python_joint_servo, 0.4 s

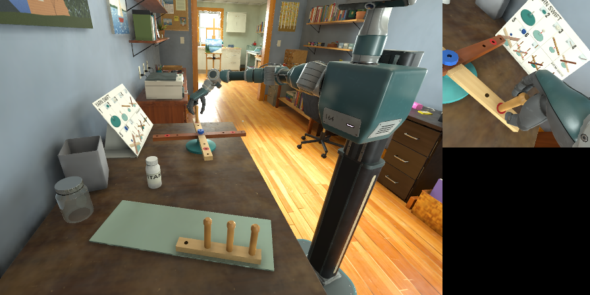R joints 114 106 -117 65 115 -55 -50, 342 -706 920, 5 0 -100, 100 -1 5, 35, tips 15 20 124, 21 68 125, 5 70 125, -10 43 56, -22 41 51. Torso joints 686. Base. Camera 712 452 1318, -37 -81 -46, -91 40 3
arm.servo_j([1.996, 1.852, -2.038, 1.133, 2.001, -0.955, -0.873])
arm.gripper.move(0.035)
arm.move_thumb(0.015, 0.020, 0.124)
arm.move_index(0.021, 0.068, 0.125)
arm.move_middle(0.005, 0.070, 0.125)
arm.move_ring(-0.010, 0.043, 0.056)
arm.move_little(-0.022, 0.041, 0.051)
torso.move(0.686)
base.move(0.000, 0.000, 0.000)

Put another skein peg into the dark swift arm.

arm.servo_j([1.996, 1.858, -1.942, 1.150, 1.931, -1.030, -0.822])
arm.gripper.move(0.039)
arm.move_thumb(0.015, 0.019, 0.124)
arm.move_index(0.021, 0.074, 0.125)
arm.move_middle(0.004, 0.073, 0.125)
arm.move_ring(-0.010, 0.043, 0.055)
arm.move_little(-0.021, 0.041, 0.051)
torso.move(0.685)
